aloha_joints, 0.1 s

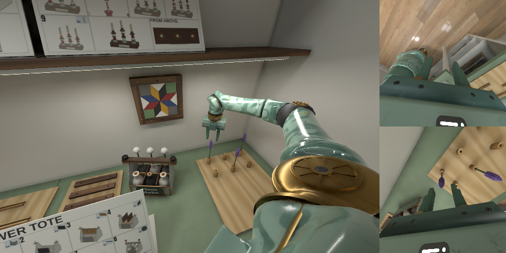R joints 68 79 -70 85 -126 100 -142, 417 -544 1015, 0 0 -100, -89 -45 0, 40. L joints 98 93 -106 98 -120 94 -109, 343 558 1014, 0 1 -100, 100 6 0, 48. Torso joints 408. Base. Head -45 34. Camera 106 -62 1464, 59 -59 -56, -71 -71 0
[1.711, 1.619, -1.845, 1.714, -2.102, 1.636, -1.896, 0.44, 1.181, 1.372, -1.225, 1.481, -2.194, 1.750, -2.479, 0.36, 0.408, 0.000, 0.000, 0.000, -0.784, 0.594]

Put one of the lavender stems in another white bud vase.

[1.711, 1.620, -1.845, 1.715, -2.103, 1.636, -1.896, 0.44, 1.141, 1.343, -1.232, 1.445, -2.173, 1.693, -2.471, 0.36, 0.408, 0.000, 0.000, 0.000, -0.783, 0.594]
